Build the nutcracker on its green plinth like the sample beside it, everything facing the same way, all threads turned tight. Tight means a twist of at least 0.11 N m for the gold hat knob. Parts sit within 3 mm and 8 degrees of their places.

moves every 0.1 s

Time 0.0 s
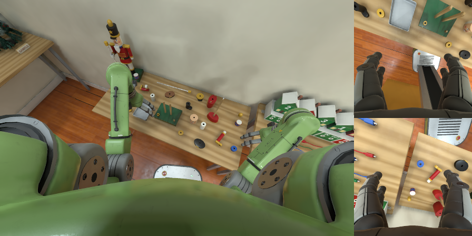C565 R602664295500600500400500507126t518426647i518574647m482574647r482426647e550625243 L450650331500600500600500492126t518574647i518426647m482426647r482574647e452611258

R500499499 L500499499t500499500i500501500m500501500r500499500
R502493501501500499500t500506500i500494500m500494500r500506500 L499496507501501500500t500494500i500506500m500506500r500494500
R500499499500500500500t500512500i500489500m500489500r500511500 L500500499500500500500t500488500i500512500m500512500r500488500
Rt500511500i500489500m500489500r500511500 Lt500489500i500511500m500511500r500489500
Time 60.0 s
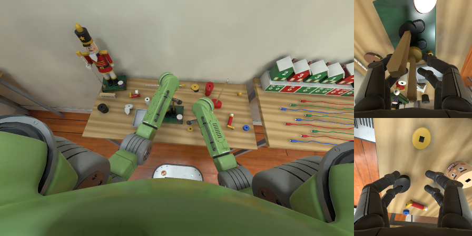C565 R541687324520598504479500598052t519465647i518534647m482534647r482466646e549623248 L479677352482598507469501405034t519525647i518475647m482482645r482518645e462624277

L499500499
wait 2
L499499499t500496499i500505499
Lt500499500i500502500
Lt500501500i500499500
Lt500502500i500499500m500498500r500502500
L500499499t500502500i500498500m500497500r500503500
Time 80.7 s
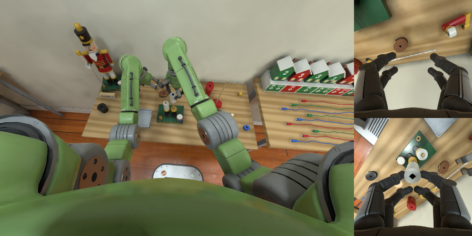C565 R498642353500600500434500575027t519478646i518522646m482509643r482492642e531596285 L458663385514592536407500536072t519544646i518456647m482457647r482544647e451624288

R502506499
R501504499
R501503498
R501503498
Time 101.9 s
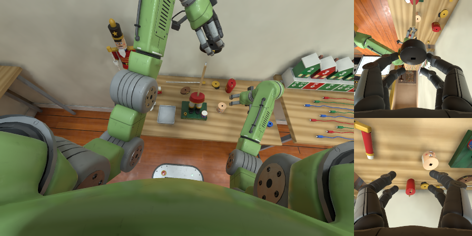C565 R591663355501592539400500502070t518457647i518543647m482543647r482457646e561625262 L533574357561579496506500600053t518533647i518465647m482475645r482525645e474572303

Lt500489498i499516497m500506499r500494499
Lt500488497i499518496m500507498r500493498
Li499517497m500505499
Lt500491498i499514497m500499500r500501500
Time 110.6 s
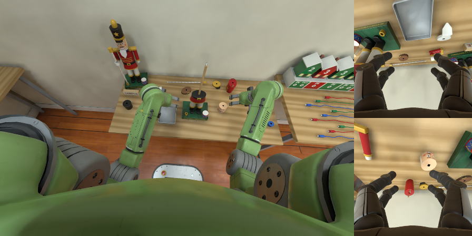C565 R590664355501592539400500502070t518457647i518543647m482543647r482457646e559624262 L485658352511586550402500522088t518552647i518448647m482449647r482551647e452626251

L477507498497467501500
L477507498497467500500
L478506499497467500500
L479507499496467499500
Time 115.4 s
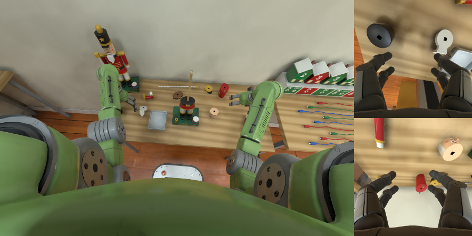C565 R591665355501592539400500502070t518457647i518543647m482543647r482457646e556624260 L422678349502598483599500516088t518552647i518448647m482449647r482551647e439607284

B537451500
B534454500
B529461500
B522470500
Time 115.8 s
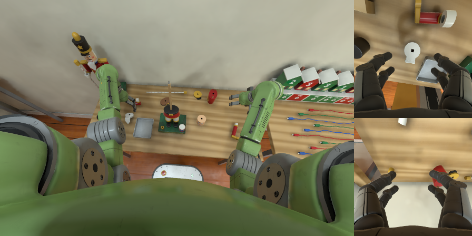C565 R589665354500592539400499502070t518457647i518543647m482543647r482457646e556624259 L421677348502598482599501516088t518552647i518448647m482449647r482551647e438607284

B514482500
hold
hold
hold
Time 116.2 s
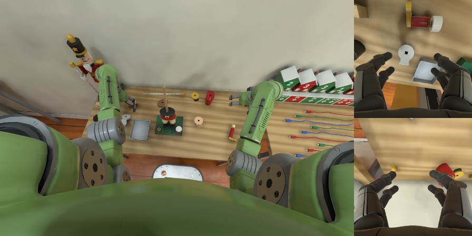C565 R589664354500592539400500502070t518457647i518543647m482543647r482457646e557624260 L420677348502598483599501516088t518552647i518448647m482449647r482551647e440607285

hold
hold
hold
hold
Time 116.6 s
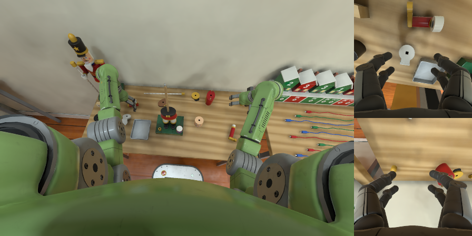C565 R590665354501592539400500502070t518457647i518543647m482543647r482457646e559624261 L421678349502598483599500516088t518552647i518448647m482449647r482551647e441607286

hold
hold
hold
R492494500501505499500 L501495511
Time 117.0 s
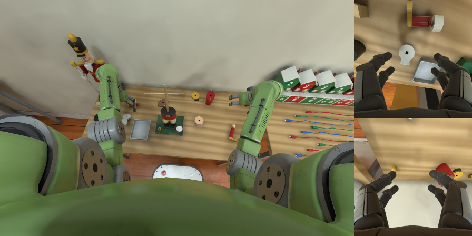C565 R590664354501592539400500503070t518457647i518543647m482543647r482457646e559624261 L421678349503598483599500516088t518552647i518448647m482449647r482551647e442607286

R484492502503510497500 L503490525
R474498508505515495500e493501493 L504488538e495490537
R465507513509518493500e492500495 L504490542e495492541
R458512514516518491500 L503501532
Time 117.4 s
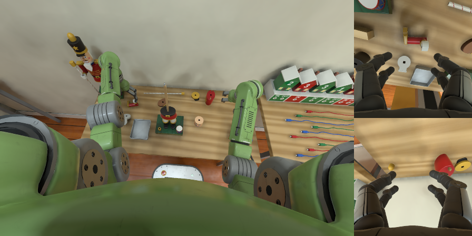C565 R578663359518587545404507526070t518457647i518543647m482543647r482457646e554624257 L423673365503598482599500516088t518552647i518448647m482449647r482551647e440602299

R454513511522514490500 L502512515
R453512506526506491500 L501511502
R454511502528499494500 L501503498
R459512499526492497500
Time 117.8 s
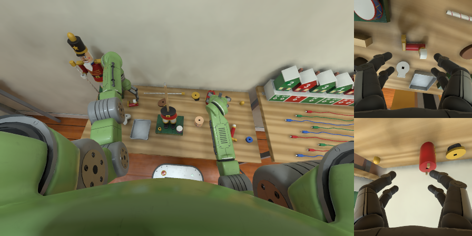C565 R559668362530563571406505535070t518457647i518543647m482543647r482457646e551630243 L423676367503598482599500516088t518552647i518448647m482449647r482551647e440603303

R467514500521488499500
R482514506513490501500
R496512512507494501500
R502506510
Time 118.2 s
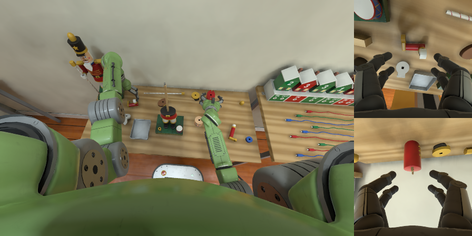C565 R553673366521550584403500524070t518457647i518543647m482543647r482457646e552634237 L423676367503598483599500516088t518552647i518448647m482449647r482551647e439603303

R502502503501499500500
hold
hold
hold
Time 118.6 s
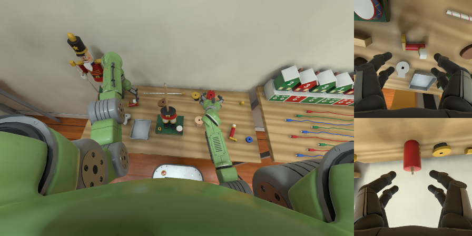C565 R553673366520550584403500524070t518457647i518543647m482543647r482457646e552634238 L423676367503598483599500516088t518552647i518448647m482449647r482551647e440603303

hold
L501500500
R501500500
L501499500
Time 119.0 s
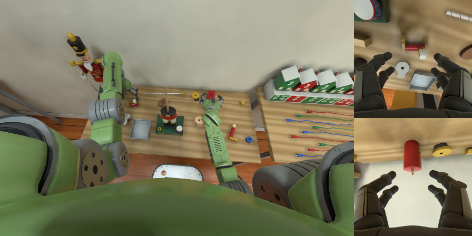C565 R553673366521550584403500524070t518457647i518543647m482543647r482457646e552634237 L423677367503598483599500516088t518552647i518448647m482449647r482551647e440603303

hold
hold
hold
R503505508
R505510517
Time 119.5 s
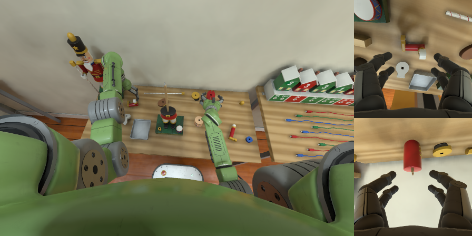C565 R553674368521550584403500524070t518457647i518543647m482543647r482457646e551634239 L423676367503598483599500516088t518552647i518448647m482449647r482551647e440603304

R506513523
R507514524t500503500i500498500m500497500r500503500
R507513521t500508500i500492500m500492500r500509500
R505509517t500512500i500488500m500488500r500512500
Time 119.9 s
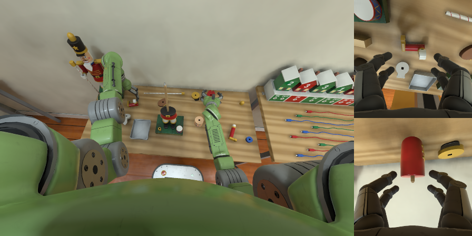C565 R556680377521550584403500524064t518460647i518541647m482540647r482460647e550635249 L423677367503598483599500516088t518552647i518448647m482449647r482551647e440603303

R503505509t500511500i500488500m500489500r500511500
Rt500504499i500495499m500494499r500505499
Rt500506498i500490498m500491498r500509498
Rt500511497i500483496m500487497r500513497
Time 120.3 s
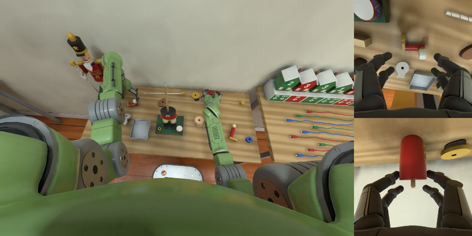C565 R557681380521550584403500524051t518467647i518534647m482529646r482471646e550636252 L423676367503598483599500516088t518552647i518448647m482449647r482551647e440603303

Ri500483496m500488497r500512497
Rt500515497i500480495m500489497r500511497
hold
R500497499
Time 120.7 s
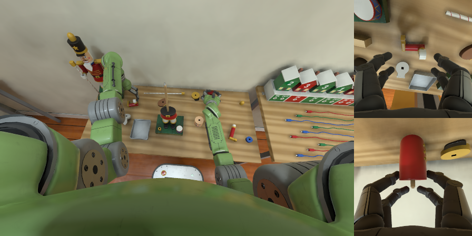C565 R556681380521550584403500524049t518468646i518533646m482515642r482485642e550636251 L423677367503598483599500516088t518552647i518448647m482449647r482551647e440603303

R500487499t500513498i500482497m500500501r500500501
R500472499t500511498i500484497m500504502r500497502
R497455498499496500500t500510498i500486497m500506502r500495502
R493444494497491499500t500507499i500489498m500507502r500493502
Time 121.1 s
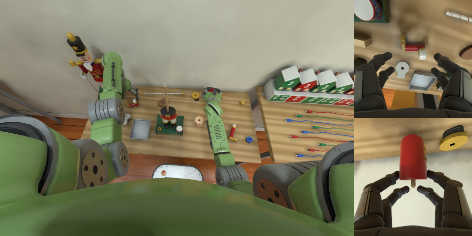C565 R556671379519551584402500522050t519468647i518534647m482517644r482483644e550633250 L423677367503598483599500516088t518552647i518448647m482449647r482551647e439603303

R486439490494485499500t500506499i500491499m500507502r500492502
R479439485492481499500
R471442481492477499500i500490498m500502500r500498500
R466446479493475499500t500509498i500486497m500497499r500503499
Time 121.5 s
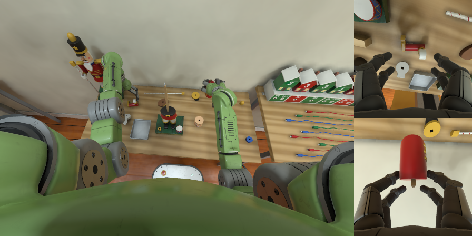C565 R549650375502558582400503501051t519467647i518534647m482524646r482476645e550626248 L423676367503598483599500516088t518552647i518448647m482449647r482551647e439603303

R465447477493474499500t500511497i500484496m500494498r500506498
R466446476494473500500t500512497i500483496m500494498r500506498
R468446476495472500500r500504499
R471444477496471501500t500510498i500484497m500499500r500501500
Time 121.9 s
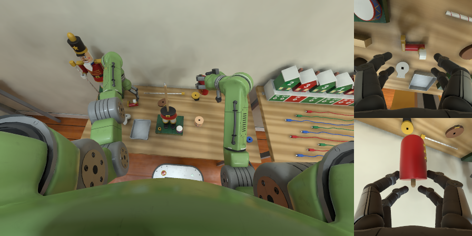C565 R532626364471565570408502460050t519468647i518534647m482518644r482482643e551619251 L423676367503598483599500516088t518552647i518448647m482449647r482551647e440603303

R474442477497470502500t500509498i500486497m500502501r500498501
R476442477498470503500i500487497m500503501r500497501
R476442476499471503500t500508499i500488498m500503501r500497501
R474443476501471504500m500503501r500497501
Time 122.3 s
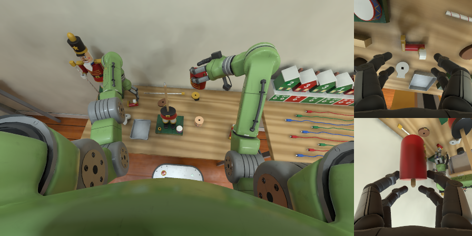C565 R520602354444566550432498427050t519468647i518534647m482520644r482480644e552607261 L423677367503598483599500516088t518552647i518448647m482449647r482551647e440603303

R471446475502472505500
R467450474502473506500m500501500r500499500
R461454472502474507500
R458459471503476507500
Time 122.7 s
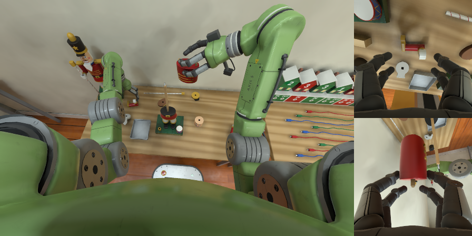C565 R508584345426560530461497408050t519468647i518534647m482522645r482478645e552600272 L423677367503598483599500516088t518552647i518448647m482449647r482551647e439603303

R457465470503478507500 L500499498
R459472472503481507500
R471491479502487506500
R483507487501492504500
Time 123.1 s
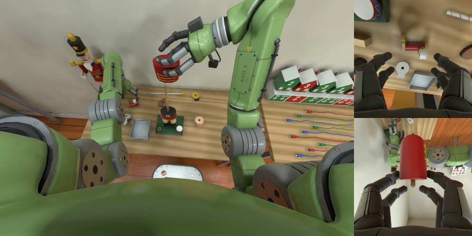C565 R490571332415552508490500400050t519468647i518534647m482522645r482478645e548597276 L423677367503598483599500516088t518552647i518448647m482449647r482551647e440603303

R494510494
R499504498
hold
hold
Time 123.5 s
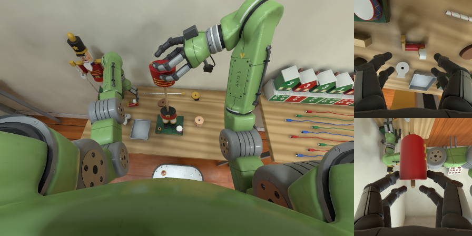C565 R488574331414550506493500400050t519468647i518534647m482522645r482478645e547599275 L423677367503598483599500516088t518552647i518448647m482449647r482551647e440603303

R501499498
hold
R501501498501500500500
R501503499
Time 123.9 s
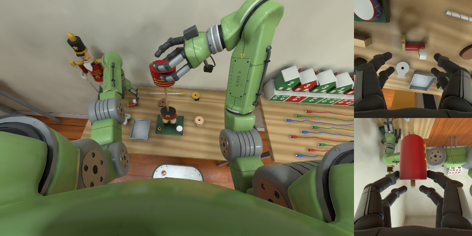C565 R488574331414550506493500400050t519468647i518534647m482522645r482478645e547600275 L423677367503598483599500516088t518552647i518448647m482449647r482551647e440603303

R501505499501500500500
R502506499501500500500
R501507498
R501507498
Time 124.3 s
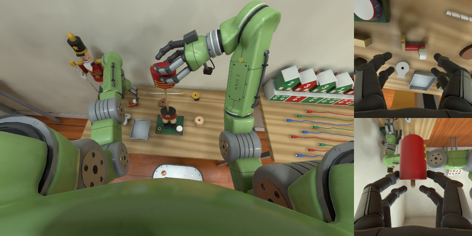C565 R488577331414550506493501400050t519468647i518534647m482522645r482478645e548602274 L423677367503598483599500516088t518552647i518448647m482449647r482551647e440603303

R501506498
R501506499t500509498i501487498m500499500r500501500
R501505499
R501505499
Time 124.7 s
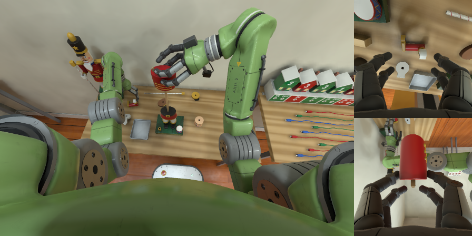C565 R488579331414550506493501400050t519468647i518534647m482521645r482479645e548604273 L423677367503598483599500516088t518552647i518448647m482449647r482551647e440603303

R501506499
R501508498500499500500i501488498
R501511498500498500500
R501516499500498500500t499507498i501488498m500502500r500499500
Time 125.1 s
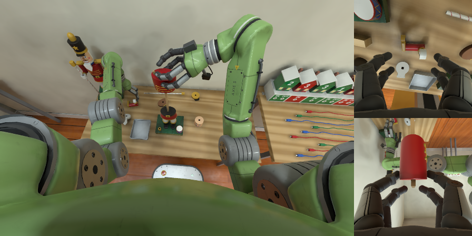C565 R488583331414550505495501400050t519468647i518534647m482521645r482479645e548605272 L423677367503598483599500516088t518552647i518448647m482449647r482551647e440603303

R500522499500498500500i501489498r500498500
R500529499500498500500i501489498
R501533498t500510498i501485497m500498499r500502499
R501535498t500513497i501481496m500493498r500507498
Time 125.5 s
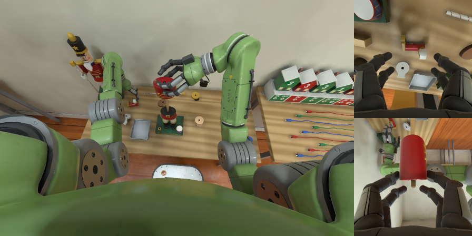C565 R488595331413550503497501400050t518468647i518534647m482522645r482478645e548611268 L423677367503598483599500516088t518552647i518448647m482449647r482551647e440603303

R501535499i501480495m500492498r500508498
R501535499t500513497i501480496r500505499
R501536499t500512497i501483496m500499500r500501500
R500535499t500510498i501485497m500504501r500496501
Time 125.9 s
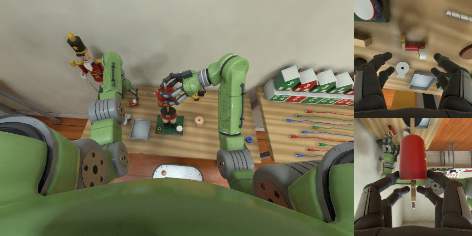C565 R488610331413550503497501400050t518468646i518534647m482515643r482485643e549619263 L423677367503598483599500516088t518552647i518448647m482449647r482551647e440603303

R500535499t500508499i501488498m500507502r500494502
R501534498t500507499i501490499m500507502r500493502
R501530498i501490498
R501522499t500509498i501488498m500501500r500499500
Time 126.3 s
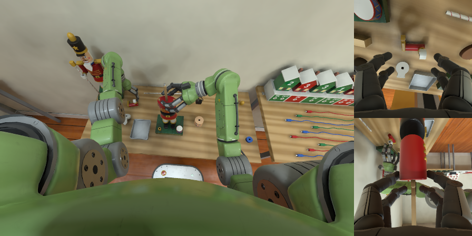C565 R488624330413550503497501400050t518467647i518534647m482522645r482478645e549624258 L423677367503598483599500516088t518552647i518448647m482449647r482551647e440603303

R501513499t500510498i501485497m500497499r500503499
R501507499t500512497i501483496m500495498r500505498
R500504499m500495499r500505499
R500503499i501484497m500497500r500502500
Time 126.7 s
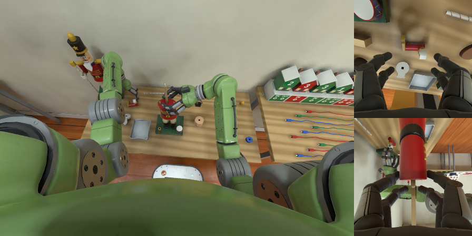C565 R488629331413550503497501400050t518468647i518534647m482518644r482482644e549626257 L423677367503598483599500516088t518552647i518448647m482449647r482551647e440603303

Rt500511498i501485497m500500501
R501500499t500509499i501486498m500502501r500498501
Rt500508499i501488498m500504501r500496501
Rt500507499i501490498m500505501r500495501
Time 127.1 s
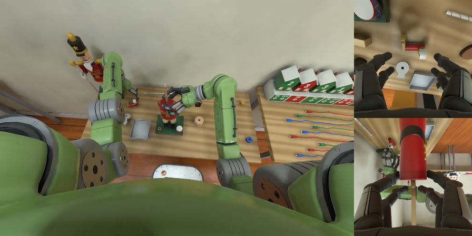C565 R488629331413550503497501400050t518468647i518534647m482519645r482481644e549626257 L423677367503598483599500516088t518552647i518448647m482449647r482551647e440603303

Ri501491499m500505501r500495501
Rt500503499i500495499m500501500r500499500
Rt500501500i500499500m500497499r500503499
R500499498t500499500i500501500m500498499r500502499
Rt500499500i500501500
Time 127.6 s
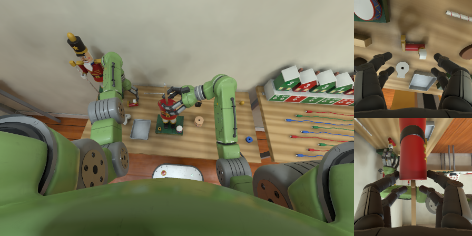C565 R488629331414550503497501400053t518466647i518535647m482521645r482479644e549626257 L423677367503598483599500516088t518552647i518448647m482449647r482551647e440603303

Rt500498500i500502500m500502500r500498500
Rt500497500i500503500m500503501r500497501
R501499499t500492500i500508500m500514502r500486502
Ri500506500m500516502r500484502
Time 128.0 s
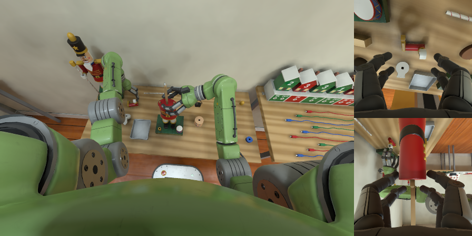C565 R488629330414550503497501400060t518462647i518539647m482525645r482475645e549626257 L423677367503598483599500516088t518552647i518448647m482449647r482551647e440603303

R508498499t500497500i500502500m500514501r500486501
R520497498t500502499i500498499
R532497498495504497500t500505499i500495499m500499500r500501500
R538500498486511493500t500505500i500495500
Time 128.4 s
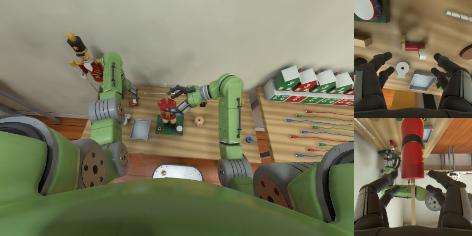C565 R495629330414551504495499400062t518461646i518540646m482538646r482462646e551625256 L423677367503598483599500516088t518552647i518448647m482449647r482551647e440603303

R539504498480517491500t500505500i500495500
R538509498477521490500t500503500i500496500m500496500r500504500
R535512499477522489500t500507499i500490499m500489499r500511499
R533514500477523489500t500502500i500498500m500498500r500502500
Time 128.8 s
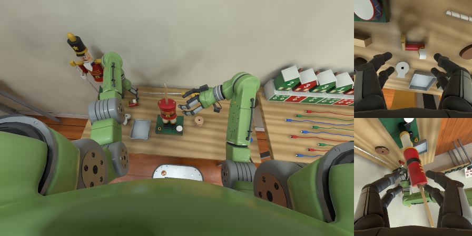C565 R511632330424564509467472410050t518466646i518533646m482532646r482468646e552620254 L423676367503598483599500516088t518552647i518448647m482449647r482551647e439603303

R531516500477524489500t500499500i500501500m500502500r500497500
R529516500478525489500
R528516500480525489500m500503500
R528515500481525489500
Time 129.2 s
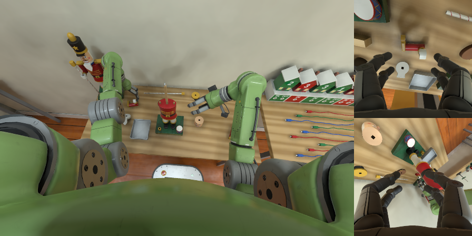C565 R524639331438578511433456440051t518466646i518534646m482533646r482466646e552616252 L423677367503598483599500516088t518552647i518448647m482449647r482551647e440603303

R527515499481526489500
R526515499482526489500e501496503
R526514498483527489500e501499505
R527513498484528489500
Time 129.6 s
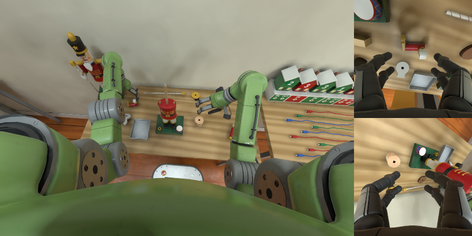C565 R535646331455589509411457482052t518466646i518534646m482534646r482466646e552614253 L423676367503598483599500516088t518552647i518448647m482449647r482551647e440603303

R526514497485528488500
R526515496485528488500e500499504
R526514495486529488500e500500505
R526513495488529487500e500500505
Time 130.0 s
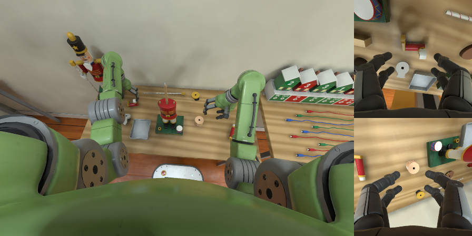C565 R547652330473596503408474528052t518466646i518534646m482534646r482465646e552613255 L423676367503598483599500516088t518552647i518448647m482449647r482551647e440603303

R526513495489529486500
R526514493490529486500
R526514492491529486500
R525513492492529485500
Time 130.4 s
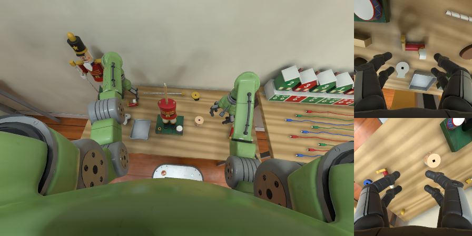C565 R558658327493600495425498566052t518466646i518534646m482534646r482465646e552612255 L423676367503598483599500516088t518552647i518448647m482449647r482551647e440603303

R526514492493529484500
R527514492494529483500
R527515491495529483500
R527514491496528482500
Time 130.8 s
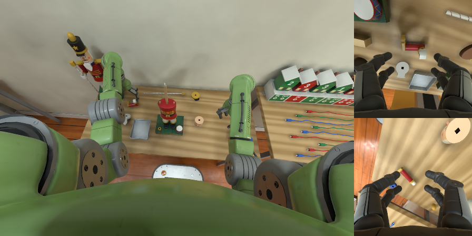C565 R570664324512598485461519590052t518466646i518534646m482534646r482465646e553612257 L423676367503598483599500516088t518552647i518448647m482449647r482551647e440603303

R528515491497528481500
R529515491498528480500
R530516491499527480500
R531517490500526479500
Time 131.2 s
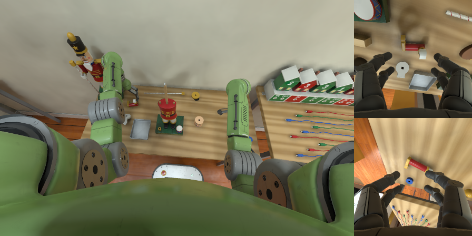C565 R583671320530591472506527596052t518466646i518534646m482534646r482465646e553614261 L423676367503598483599500516088t518552647i518448647m482449647r482551647e440603303

R532518490502525478500
R534519489503525477500
R534520488503523476500
R532521487504521477500
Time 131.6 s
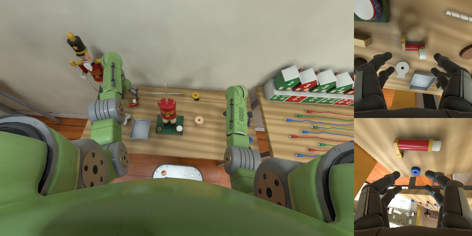C565 R597678316546580461548515587052t518466646i518534646m482534646r482465646e555618265 L423676367503598483599500516088t518552647i518448647m482449647r482551647e440603303

R528521487504516481500
R522520488503510487500
R513514490502505493500
R506506494
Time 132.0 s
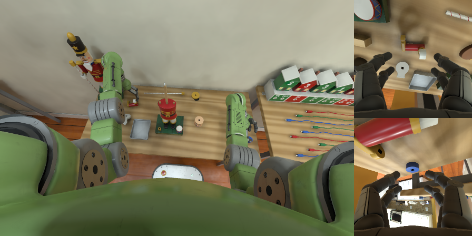C565 R607686311554571455564501577052t518466646i518534646m482534646r482465646e556622266 L423676367503598483599500516088t518552647i518448647m482449647r482551647e439603303

R501501498
hold
hold
hold
